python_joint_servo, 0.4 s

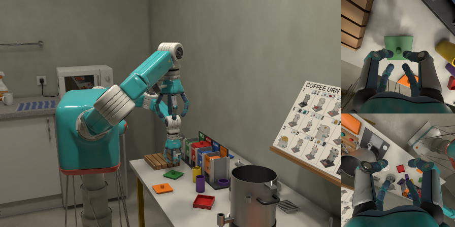R joints 110 98 -69 111 125 -114 -45, 312 -392 478, 0 0 -100, 0 100 0, 60, tips 0 -37 123, 36 0 123, 0 36 123, -36 0 123. L joints 70 45 -80 107 -104 79 76, 409 156 84, 0 2 -100, 100 -2 0, 32, tips 0 22 123, 23 0 123, 0 -23 123, -22 0 123. Torso joints 452. Base. Camera 104 -1593 784, 16 96 -24, 98 -17 -2
right.servo_j([1.928, 1.719, -1.203, 1.938, 2.179, -1.993, -0.791])
right.gripper.move(0.060)
right.move_thumb(0.000, -0.037, 0.123)
right.move_index(0.036, 0.000, 0.123)
right.move_middle(0.000, 0.036, 0.123)
right.move_ring(-0.036, 0.000, 0.123)
left.servo_j([1.227, 0.781, -1.397, 1.866, -1.819, 1.384, 1.329])
left.gripper.move(0.032)
left.move_thumb(0.000, 0.022, 0.123)
left.move_index(0.023, 0.000, 0.123)
left.move_middle(0.000, -0.023, 0.123)
left.move_ring(-0.022, 0.000, 0.123)
torso.move(0.452)
base.move(0.000, 0.000, 0.000)

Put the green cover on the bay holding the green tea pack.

right.move_thumb(0.000, -0.037, 0.124)
right.move_index(0.037, 0.000, 0.123)
right.move_middle(0.000, 0.037, 0.123)
left.servo_j([1.187, 0.748, -1.422, 1.820, -1.866, 1.350, 1.326])
left.gripper.move(0.031)
left.move_index(0.022, 0.000, 0.123)
